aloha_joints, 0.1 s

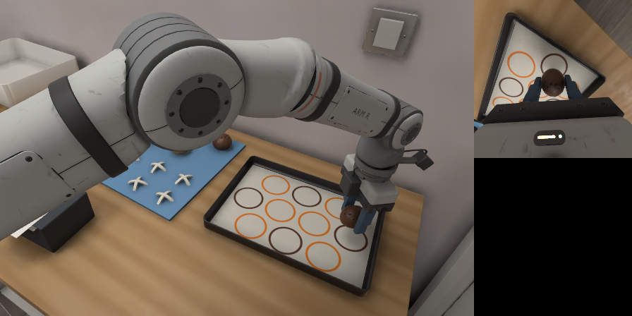R joints 30 64 54 0 63 20, 680 -364 67, -1 0 -100, -76 -65 1, 46. Torso joints 556. Base. Camera 182 -363 558, 68 37 -63, 50 -86 4
[0.530, 1.115, 0.939, -0.006, 1.096, 0.343, 0.42, 0.556, 0.000, 0.000, 0.000]

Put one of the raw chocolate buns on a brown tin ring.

[0.530, 1.117, 0.937, -0.008, 1.095, 0.342, 0.40, 0.556, 0.000, 0.000, 0.000]
